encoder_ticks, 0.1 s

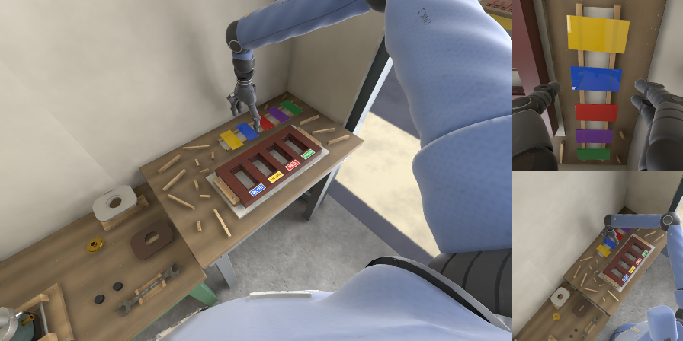R joints 102 21 -126 80 -60 16 126, 898 -153 86, 0 0 -100, 91 40 0, 128, tips 0 -76 176, 15 74 178, -15 74 178. Torso joints 797. Base. Head -13 53. Camera 131 -21 744, 58 -13 -80, -23 -97 0
3214,2286,609,2957,1363,2235,3480,128,0,-76,176,15,74,178,-15,74,178,797,0,0,2048,1900,2652

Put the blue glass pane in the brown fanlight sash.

3211,2286,609,2957,1365,2232,3480,128,0,-76,176,15,74,178,-15,74,178,797,0,0,2048,1899,2650
